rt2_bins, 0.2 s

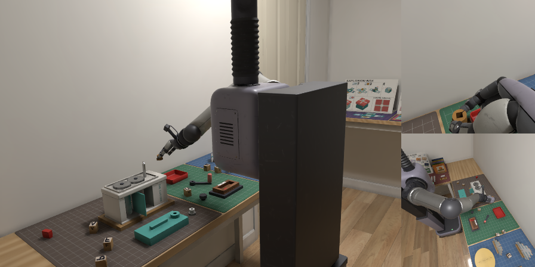R 616 -151 155, 51 55 -67, 72 -69 -1, 7, tips 13 25 104, 13 51 105, 6 38 53, -9 36 47. Base. Camera -437 639 552, 69 -68 -23, -71 -70 -5

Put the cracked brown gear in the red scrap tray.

0 145 101 113 125 129 112 255 128 128 128 128 128 128 128 128 128 128 128 128 128 128 128
